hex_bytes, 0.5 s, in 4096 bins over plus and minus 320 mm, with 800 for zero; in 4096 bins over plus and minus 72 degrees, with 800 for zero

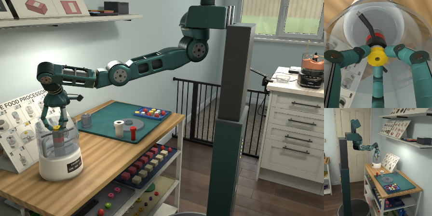R -417 490 1061, -4 99 -10, -13 -10 -99, 28, tips 0 -23 153, 18 10 152, -21 12 152. Base. Camera 699, 1 35 94, 100 -2 0

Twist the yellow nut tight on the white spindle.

8017F97FF7FE80480FE8B8007D081A82C81981B7D381D81F800800800
